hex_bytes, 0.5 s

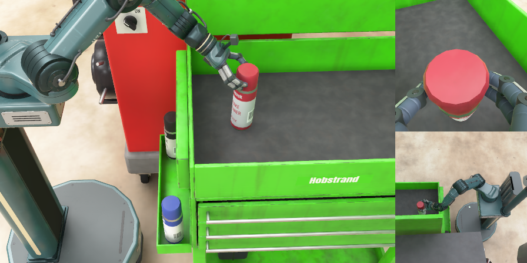R 123 833 889, 75 60 -27, -32 -2 -95, 59, tips 0 -41 122, 10 32 123, -10 32 123. Camera 1856, -1 77 64, 100 1 0

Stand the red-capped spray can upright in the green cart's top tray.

8018037A28008008003428006ED80480091C80C80092980C
